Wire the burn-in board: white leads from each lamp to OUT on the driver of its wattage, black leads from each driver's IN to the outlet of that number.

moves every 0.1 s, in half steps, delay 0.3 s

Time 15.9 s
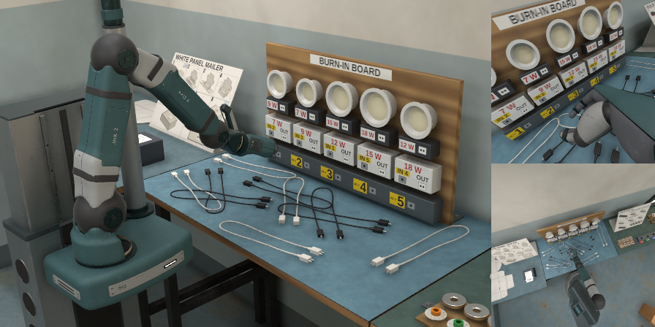C522 R506668672503555583596522482014t515526624i515567625m506544574e428577589

R537528373474556569500
R536530375476558566500
R537530377476558566500
R538530375476560566500
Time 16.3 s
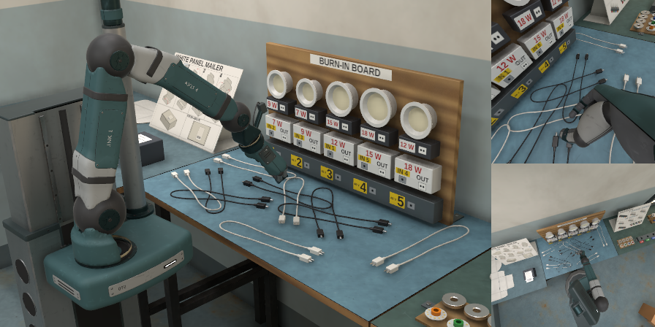C522 R512674647500570571562556445014t515526624i515567625m506544574e427576584

R537530377476560566500
R534530380476560564500
R532530386474560563500
R533532388474560565500
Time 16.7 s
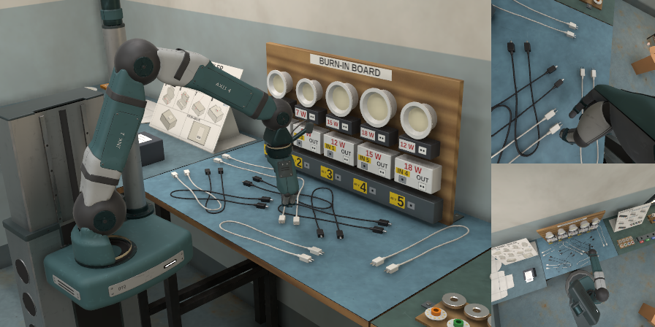C522 R518680626495579561514561422014t515526624i515567625m506544574e441579586

R535534389473558567500
R536534385473556567500
R532532390474550563500
R520524429483532541500
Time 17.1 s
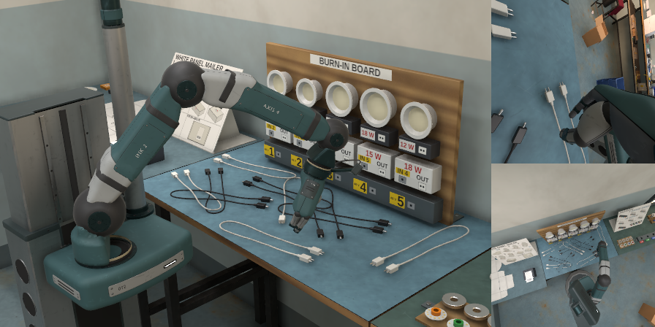C522 R525686601482584551455539420014t515526624i515567625m506544574e465592583

R505512474493512519500
R497500501
hold
hold
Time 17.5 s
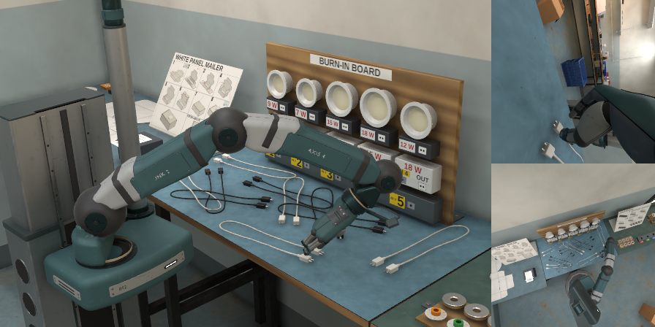C522 R531692579464581546422502437014t515526624i515567625m506544574e486615575

hold
R500500500
hold
hold
hold
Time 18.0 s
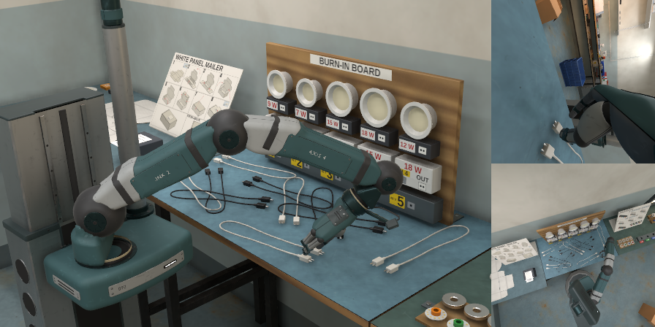C522 R531692579463581546422500438014t515526624i515567625m506544574e487617575

R489516513500496500500
R478532526500494500500
R478540526500494500500
R488534515
R496522505
hold
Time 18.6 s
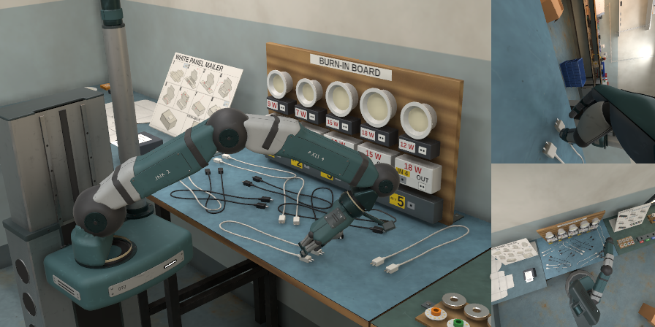C522 R529695582462581545423500436014t515526624i515567625m506544574e486616576

hold
hold
Rt501499500
hold
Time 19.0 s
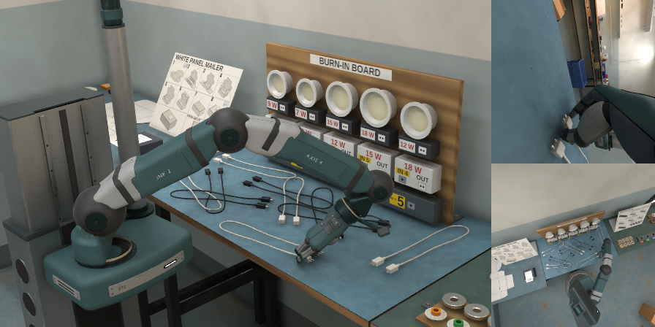C522 R527699584461581544424500435014t514526624i515567625m506544574e487617578

Rt502499500
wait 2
Rt501504500i500496500
hold
Ri501495500
Rt501504500i501494500
Rt501504500i501494500
Ri501493499
R500504500501500498500t500504500i501492499
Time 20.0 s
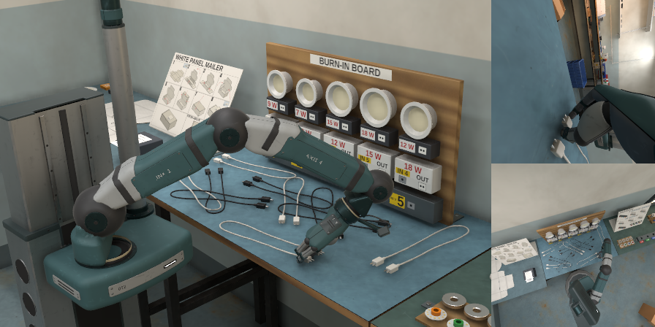C522 R527699584461581544424500435010t515529624i515565626m506543574e487617578

Ri501492499
Rt500499500i500497499
Rt500504499i501493498m500500499
Rt501509497i502489496m500500497
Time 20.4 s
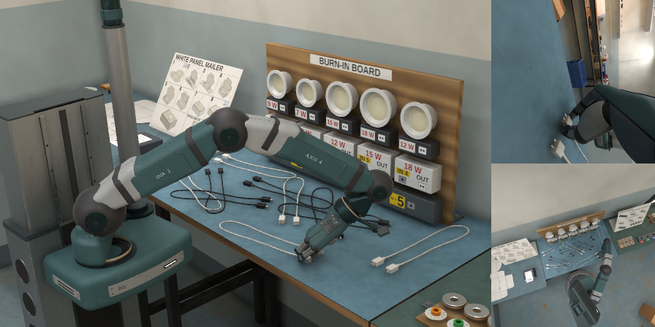C522 R527699584461581544424500435005t515532624i515562626m506543574e487617578

R501504498t501511496i502486495
R498494495t501510497m500500497
R491478490500502500500i503486495m500500497
R482462485500504500500t501509498i502489497m500500497
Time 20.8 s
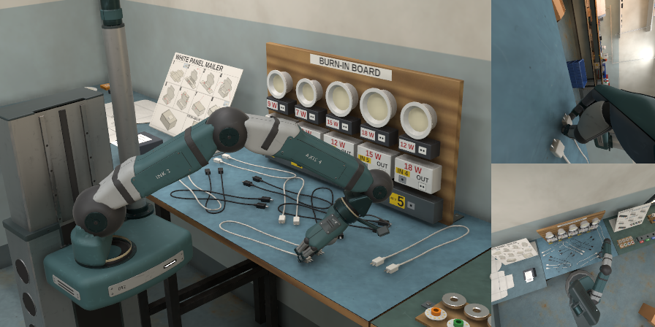C522 R527699584461581544424500435003t515534624i515561626m506544572e486616578

R478456483500504500500t500506499i501493499m500500497
R483466487t500505499i500495499m500500497
Rm500500497
Ri501494498
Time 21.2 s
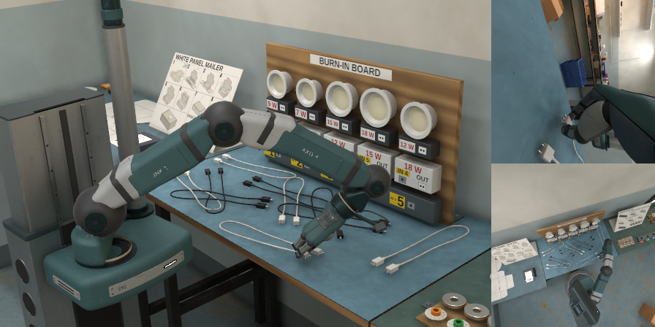C522 R525694582462581545423500436003t515533624i516560626m506544569e484613577

R500500500
hold
R503500499512490490500t501508498i501492498
R510500495536470473500i501491497m500501498
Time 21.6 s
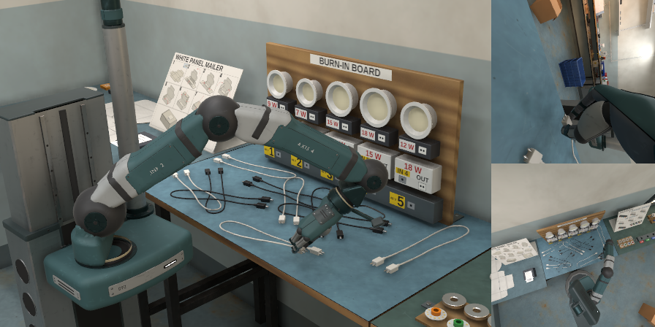C522 R523691581462581546423500437004t515533624i516560626m506544566e482609576

R514500492549452459500t501510497i501489497
R514500490552442453500t502512497i502488496m500501498
R515500493546438451500t501514496i502486496
R517498495540432451500t502515495i503485494m500500499
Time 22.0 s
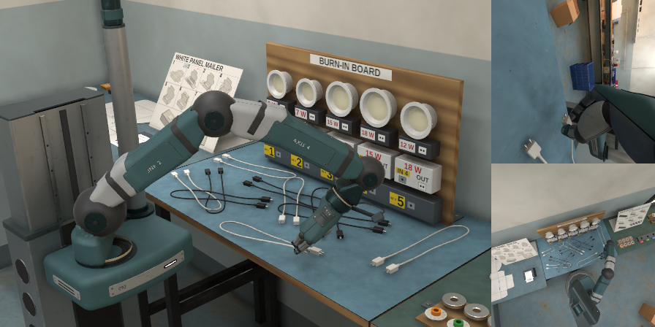C522 R525691580465577554433520428004t515533624i516560626m506545565e480606575

R517498495533430450500t502517494i503483493
R518498498526426452500t502518493i504481492
R517496500519424454500i503481493
R517496500513422454500
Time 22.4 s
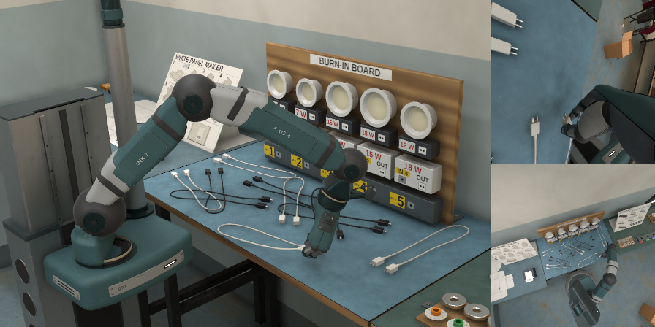C522 R528691579463570561483559421003t516534624i516559626m506545563e470596572

R515496499507422453500
R513496500500422455500
R512496502493420455500
R512496502489420455500
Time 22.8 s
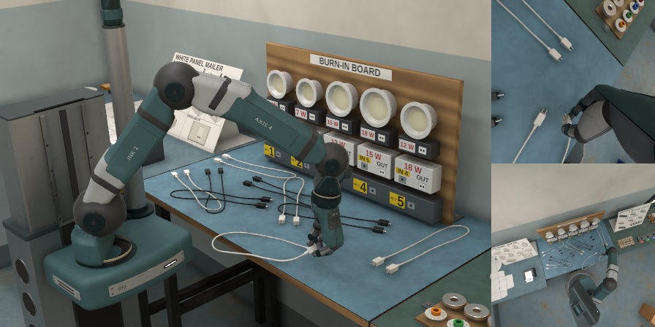C522 R531691578456576548544564437003t516535624i517560626m506545563e462590572

R510496502482422457500
R509496503477422457500
R509498503472424455500
R508500503467426456500
